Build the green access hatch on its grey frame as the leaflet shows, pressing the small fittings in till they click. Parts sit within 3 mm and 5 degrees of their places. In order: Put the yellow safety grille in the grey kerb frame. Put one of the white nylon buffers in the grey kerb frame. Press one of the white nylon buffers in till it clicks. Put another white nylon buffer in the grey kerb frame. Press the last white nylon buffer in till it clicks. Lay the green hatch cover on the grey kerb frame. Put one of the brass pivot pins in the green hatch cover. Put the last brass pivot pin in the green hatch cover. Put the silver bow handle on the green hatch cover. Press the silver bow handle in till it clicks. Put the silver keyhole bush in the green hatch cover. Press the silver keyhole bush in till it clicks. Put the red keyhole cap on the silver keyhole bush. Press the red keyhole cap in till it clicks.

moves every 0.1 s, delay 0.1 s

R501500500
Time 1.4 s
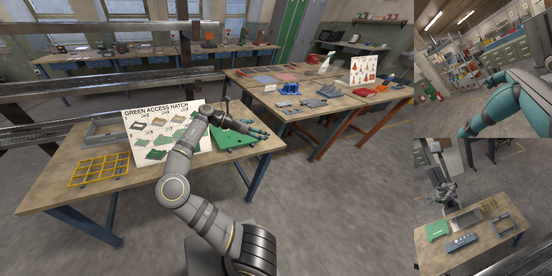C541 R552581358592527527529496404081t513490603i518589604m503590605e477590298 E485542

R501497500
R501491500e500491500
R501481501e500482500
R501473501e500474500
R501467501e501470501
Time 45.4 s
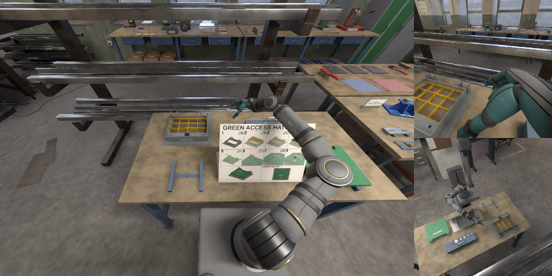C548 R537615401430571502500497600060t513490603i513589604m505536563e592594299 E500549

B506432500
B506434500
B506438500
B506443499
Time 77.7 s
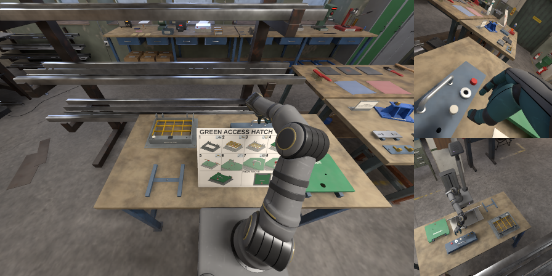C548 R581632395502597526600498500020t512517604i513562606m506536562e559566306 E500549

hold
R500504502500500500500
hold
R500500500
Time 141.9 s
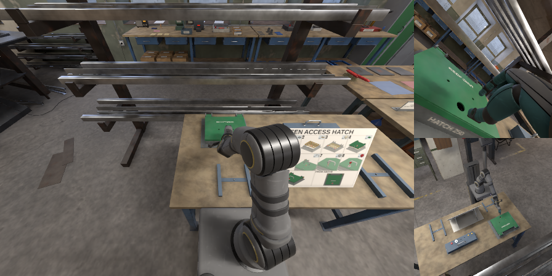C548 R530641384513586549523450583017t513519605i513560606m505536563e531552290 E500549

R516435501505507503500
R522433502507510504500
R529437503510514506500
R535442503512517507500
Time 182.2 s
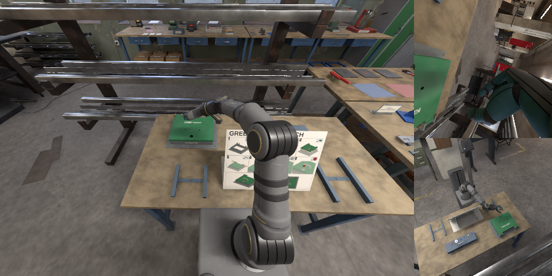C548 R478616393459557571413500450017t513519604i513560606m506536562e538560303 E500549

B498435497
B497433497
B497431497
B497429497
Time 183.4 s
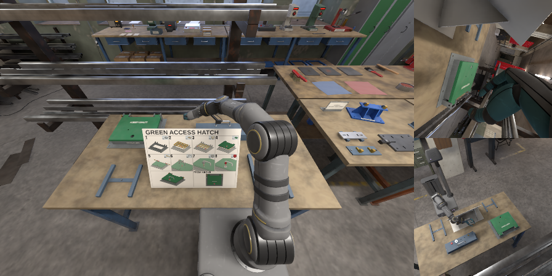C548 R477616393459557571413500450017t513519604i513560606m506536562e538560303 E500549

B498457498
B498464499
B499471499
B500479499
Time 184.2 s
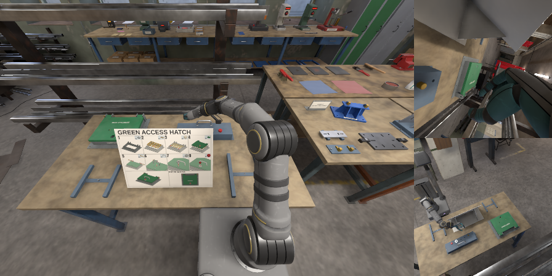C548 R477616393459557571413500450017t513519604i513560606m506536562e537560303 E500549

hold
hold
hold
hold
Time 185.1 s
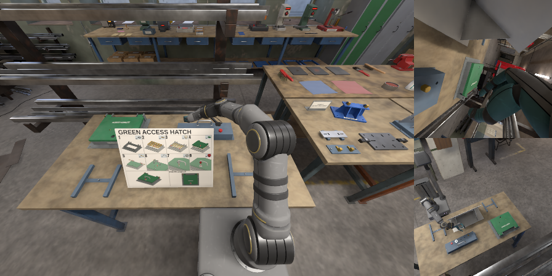C548 R477621393459557571413500450017t513519604i513560606m506536562e538561305 E500549

R499551500
R499545500
R500536500500499500500
R500523500
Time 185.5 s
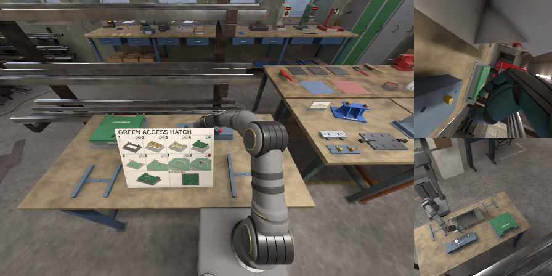C548 R477637393459557571413500450017t513519604i513560606m506536562e538567310 E500549

hold
hold
hold
hold
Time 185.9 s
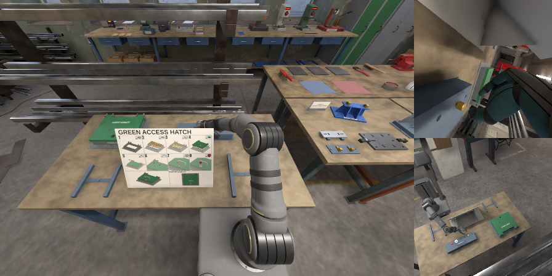C548 R477643393459557571414500450017t513519604i513560606m506536562e539570313 E500549

R499503503
R496507507
R493512513
R490515517
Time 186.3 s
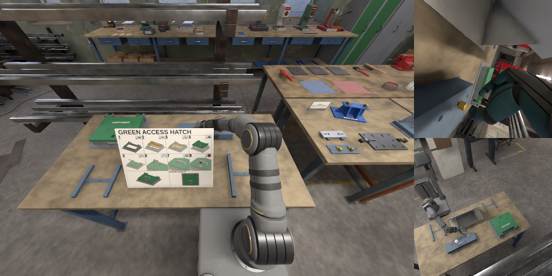C548 R476645394459557571414500450017t513519604i513560606m506536562e538571314 E500549

R490515517
R492513514500501500500
R495509510
R497505507
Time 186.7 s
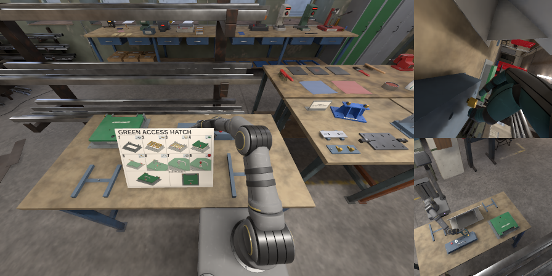C548 R473649399459558571414500450017t513519604i513560606m506536562e536578318 E500549

hold
R500501502
hold
hold
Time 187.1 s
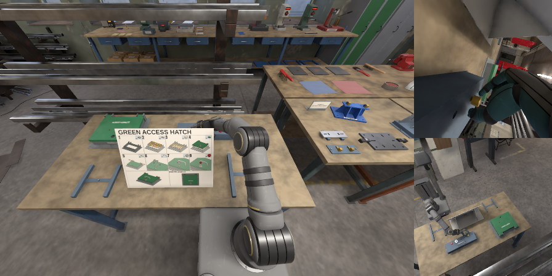C548 R472651401459558571413500450017t513519604i513560606m506536562e535580319 E500549

hold
Rt500503500i500497500
Rt500505500i500494500
hold
Rt500504500i500494500
Rt500504500i500494500
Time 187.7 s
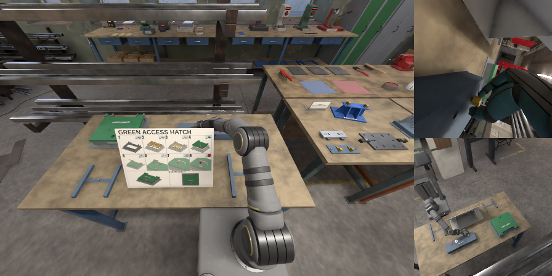C548 R472651401459557571413500450011t513523604i513555606m506536562e535580319 E500549

Rt500504500i500494500
Rt500504500i501494500
Rt500502499i501496498
Rt500507498i501492497m500500499
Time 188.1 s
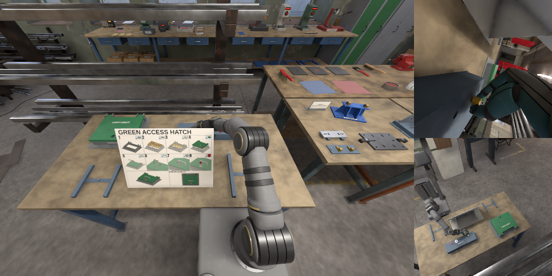C548 R472651401459557571413500450006t513525605i513551606m506536562e535580319 E500549

Rt501512496i502488495m500500497
Rt501513496
Ri502488496m500500497
Rt500508498i501491497m500500497
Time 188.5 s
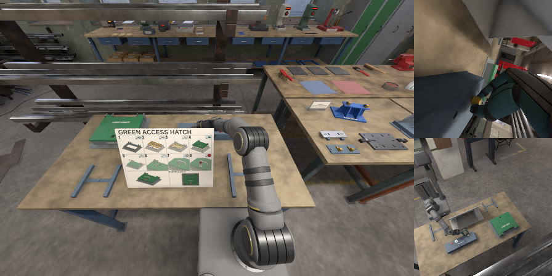C548 R472651401459557571413500450004t513526604i513550605m506537560e535580319 E500549

Rt500505499i500494499
Rm500500497
hold
Ri501494498
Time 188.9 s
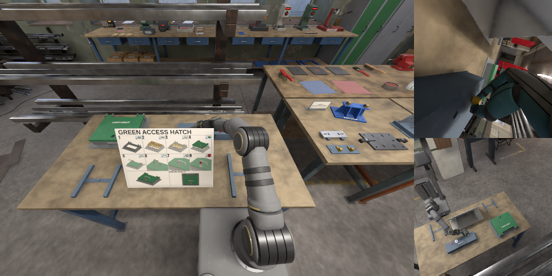C548 R472651401459557571413500450005t513526604i513550606m506537556e535580319 E500549

R501498500
R501495500
R501491500
R501488500
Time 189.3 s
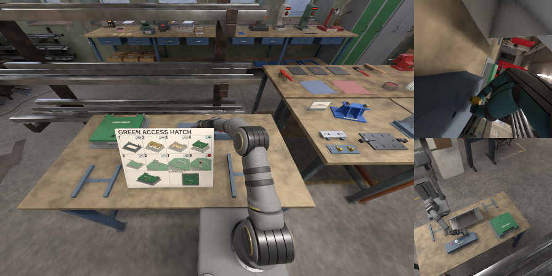C548 R472650401459558571413500450005t513526604i513550606m506537556e535580319 E500549

R501482500
R501475500
R500470500t501507498i501493498
R500467500t501508498i501492497m500501499
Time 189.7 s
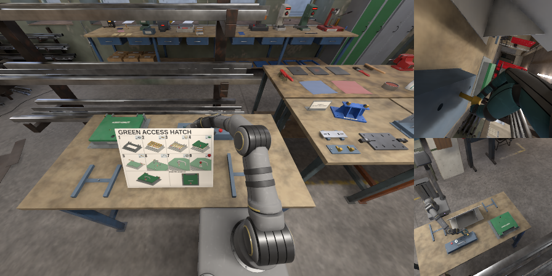C548 R472644401459558571413500450005t513526604i513550606m506537556e535577317 E500549

R500461500t501507498i501493498m500501498
R501449500t501506498i501494498m500501499
R501444499
R501447499m500500501
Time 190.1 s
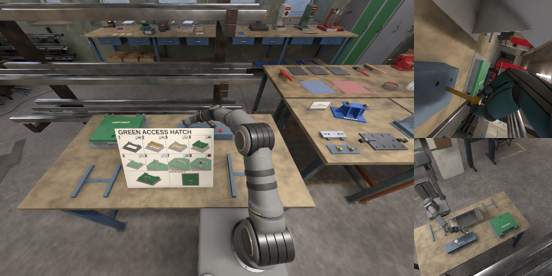C548 R472630401459557571413500450005t513526604i513550606m506538554e534572314 E500549

R501460500t500506499
R500476500
hold
hold
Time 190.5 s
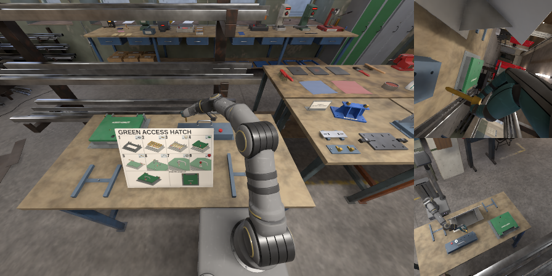C548 R472618401459558571413500450006t513525605i513549605m506538555e533567310 E500549

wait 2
R502500501
R508503503498504499500
R519508508495510497500
R532514512490517495500
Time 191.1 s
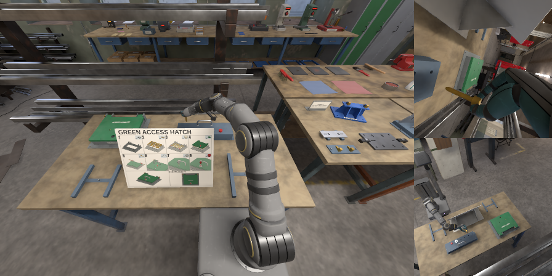C548 R472618401460558571413500451006t513525605i513549605m506538555e533567310 E500549

R543518515486524494500
R550520516482529494500
R552519515479533496500t500507498e491500498
R552517514476535497500t500508498i501493498e488503501
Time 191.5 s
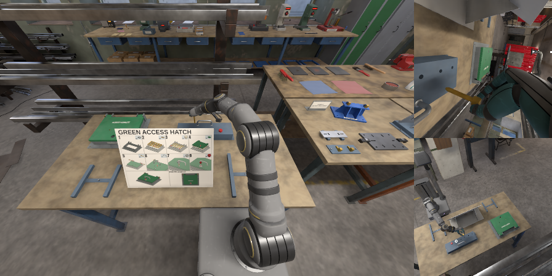C548 R485624405481570569404500473006t513525605i513549605m506538555e533566309 E500549

R553514513474536499500t501509497i501492497m500500499e487508504
R553512512472538502500t501510497i501490497m500500498e489512509
R553510510471540506500t501511496i502489496e493517512
R553508509469543510500t501512496i502488496e499521516
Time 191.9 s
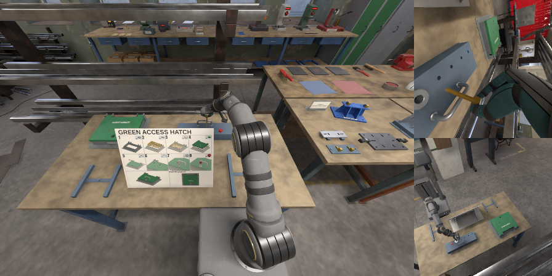C548 R503630409506587548401500513005t513526604i513549605m506538554e529568310 E500549

R555506508469545514500e506524519
R556504508469547519500e514526520
R558501507471549524500e521525519
R559498507475551529500e524520515
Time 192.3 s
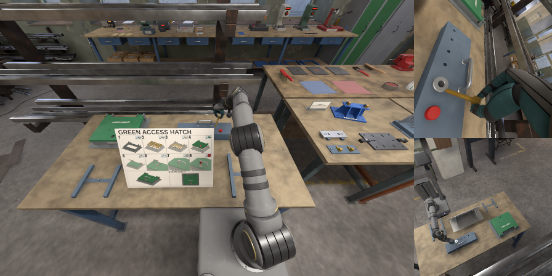C548 R521633411507599510420500560005t513526604i513549605m506538553e531576316 E500549

R560494506479552532500e523512509
R558491506485550532500e518504503
R551488505491544529500e512497499
R540489504496535522500e505494497
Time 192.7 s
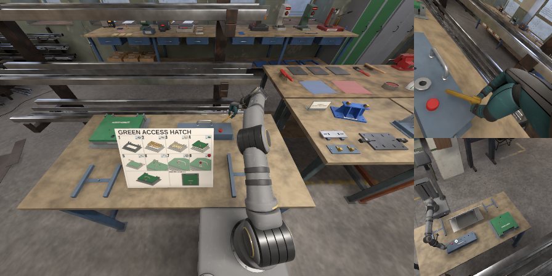C548 R539631412472595490467500594005t513526604i513549605m506538553e538581320 E500549

R528491503499524514500e501495497
R515495501500513507500
hold
Rt501508498i501492497m500500499
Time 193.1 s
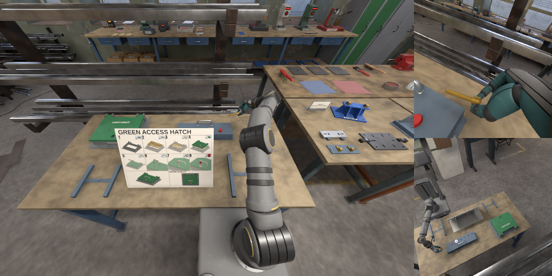C548 R549628414451587499499500600005t513526604i513549605m506538553e539579319 E500549

Rt501505499i501495498
Rm500500501
hold
Rm500500502 B500501500
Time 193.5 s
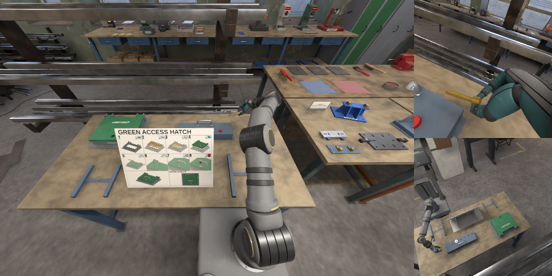C548 R550628414451587500500500600005t513526604i513550605m506538553e539579319 E500549

B500505500
B500512500
B500519500
B500525500
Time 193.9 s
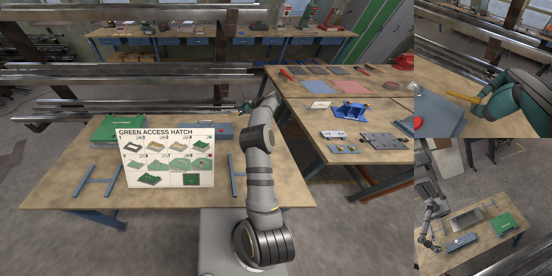C548 R549628414450587500500500600006t513526604i513550605m506538554e538579319 E500549

B500531501
B500537501
B500543500
B500548500
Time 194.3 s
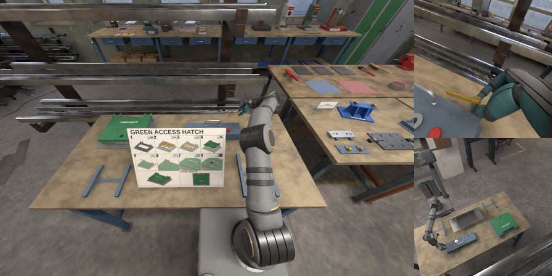C548 R549628414450587500500500600006t513526604i513550605m506538554e539579319 E500549

B500553501
B500557501
B499561501
B499565501
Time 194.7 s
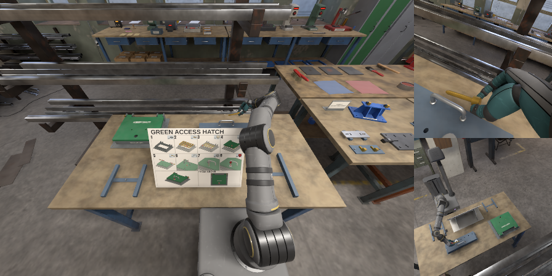C548 R550628414451587500500500600006t513526604i513550605m506538554e539579319 E500549

R500499500 B500568500
B500570500
B500571501
B500573501
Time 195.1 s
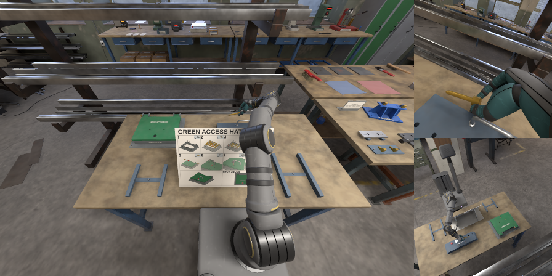C548 R550628414451587500500500600006t513526604i513550605m506538554e539579319 E500549

B500574501
B500573501
B500572501
B500571501
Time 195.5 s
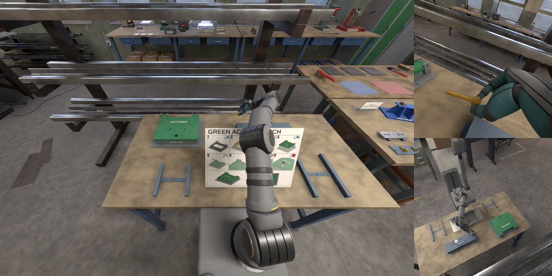C548 R550628414451587500500500600006t513526604i513550605m506538554e540579319 E500549

B500569500
B500567500
B499564501
B499560501
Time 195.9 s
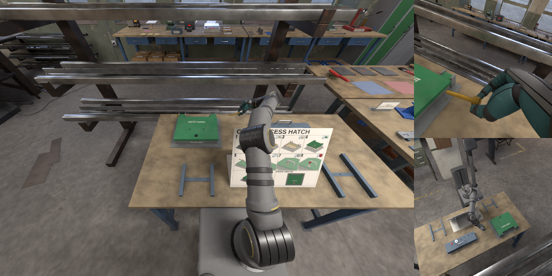C548 R550628414451587500500500600006t513526604i513550605m506538554e539579319 E500549

B500555501
B500551500
B500546500
Rt502506499i500495499m500499501 B500541501
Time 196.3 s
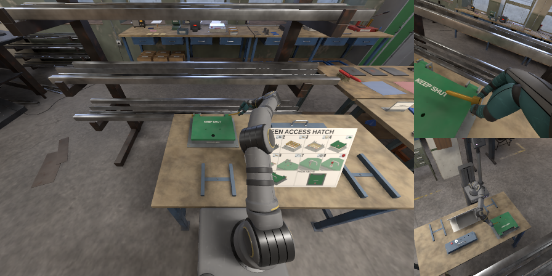C548 R550628414451587500500500600006t513526604i513550605m506538554e539579319 E500549

B500535501
B500529500
B500522500
B500516500
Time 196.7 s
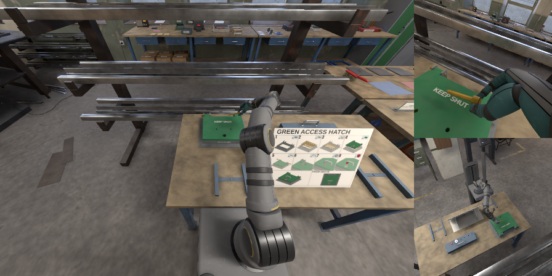C548 R550628414451587500500500600005t514526604i513551606m506537555e540579319 E500549

B500510500
hold
hold
hold
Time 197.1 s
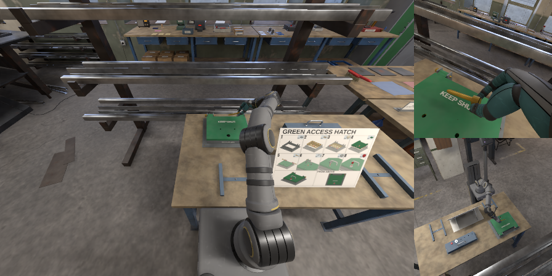C548 R550628414451587500500500600005t514526604i513551606m506537555e540579319 E500549

hold
hold
R501508505
R503518510
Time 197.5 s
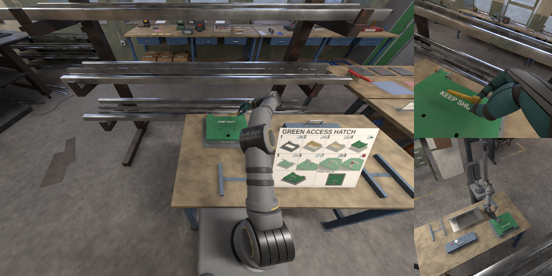C548 R550628414451587500500500600005t514526604i513551606m506537555e539579319 E500549

R506531517
R508539522
R508540519500501500500t499505498i501494498
R505534514t499506498i501492498
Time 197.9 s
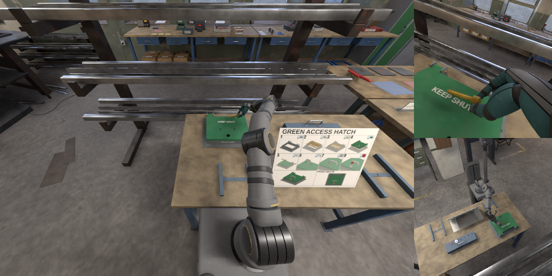C548 R552638419451587500500500600005t514526604i513551606m506537555e543587322 E500549

R503522507t500508498i502491497m500501499
Rt501505499i501494499
hold
Rm500500501
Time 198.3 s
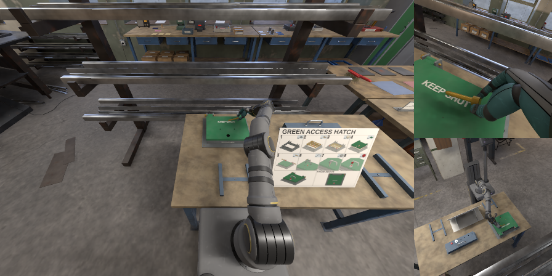C548 R553645422451587500501500600005t513526604i513550606m506538554e547595325 E500549

Ri501494498
hold
R500502500500500502500
R501505500500500506500
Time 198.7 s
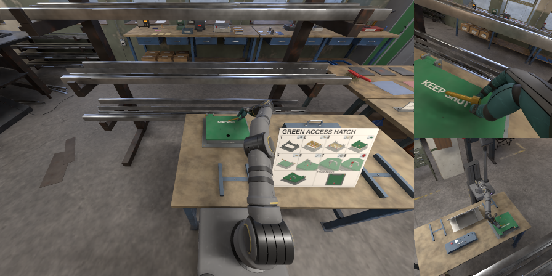C548 R552645422451587500501500600005t513526604i514550606m506537555e547595325 E500549

R502510500500501510500
R503514500500502515500
R503515500501502515500
R503513500501501511500
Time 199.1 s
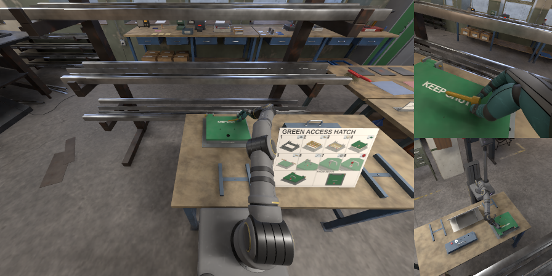C548 R553649422441580501502500600005t513526604i514550606m506537556e550598325 E500549

R501509500501501507500
R501505500500500503500
R500503500
hold
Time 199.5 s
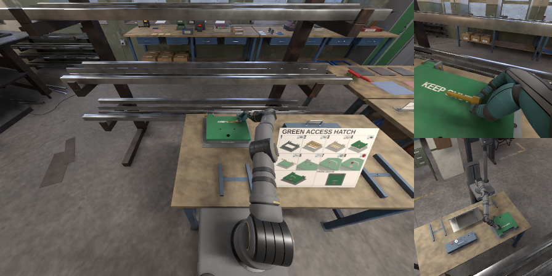C548 R553652422434576502503500600005t513526604i514550606m506537556e553603325 E500549

hold
hold
Rt500503499i500497499
Rt499500500i500499500
Rt500499500i500501500
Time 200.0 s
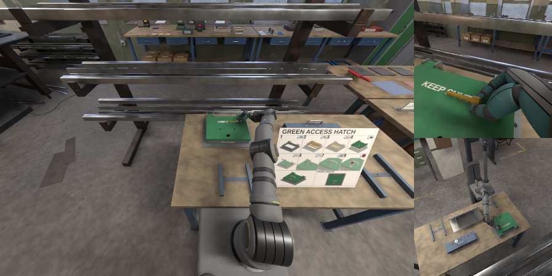C548 R553652422434575502502500600006t513526604i513550606m506537556e554603325 E500549

Rt500498500i500502500
Rt500498500i500502500
Rt500497500i500503500
Rt500492500i500508500m500500502
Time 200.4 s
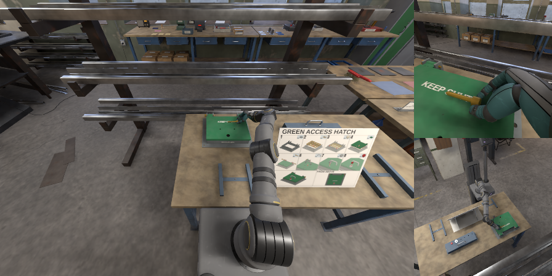C548 R553652422434575502502500600008t513524605i513552606m506537556e554603325 E500549

Rt500494500
hold
Rm499500504
Ri499501499m499500504
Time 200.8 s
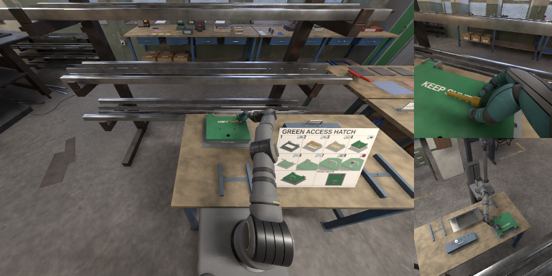C548 R553652422434575502502500600018t513518605i513559606m506537557e554603325 E500549

Rm500499504
R500499500500500498500m500500502
R500497500500500494500
R499496500500500488500t499500500m500500501
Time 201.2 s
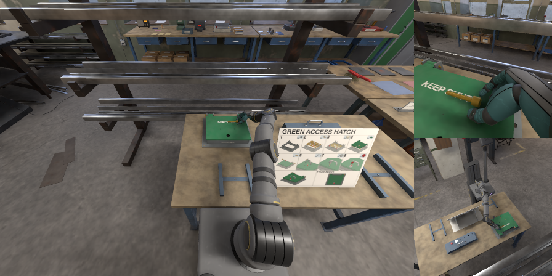C548 R553652422435576502502500600019t513517605i513560605m505537562e553603325 E500549

R498494499500500482500
R497495499500500478500t499502500
R496494499500499477500t500502500
R496495500500499476500
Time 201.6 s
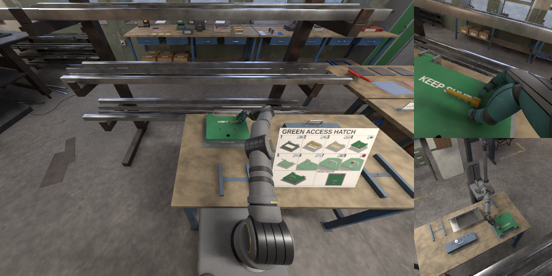C548 R553651422449586502503500600018t513517605i512560605m505537562e547597325 E500549

R496495500499499476500
R496495500499500476500
R496495500500500476500
R497496500500500476500
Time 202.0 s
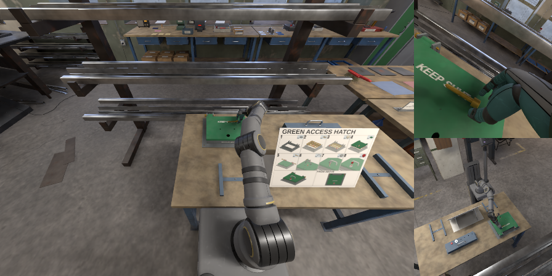C548 R552650422473596501501500600017t513519605i512560605m505537562e537593324 E500549

R496496499500499476500
R496496500500500476500
R496497499500500475500
R496497500500500477500
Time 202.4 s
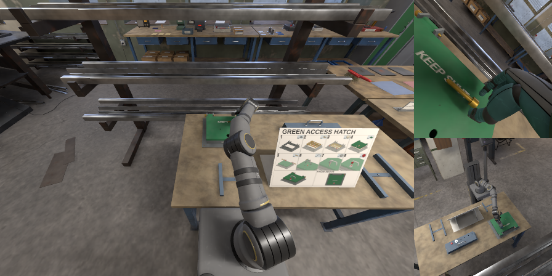C548 R552649422500600500501500600017t513519605i512560605m505537562e528592323 E500549

R497497500500499481500
R498497500500499486500
hold
hold
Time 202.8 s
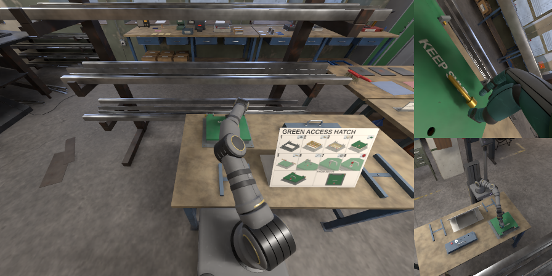C548 R551648422523597500500500600017t513519605i512560605m505537562e520594321 E500549

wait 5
R501500500
hold
hold
R501503500500501500500
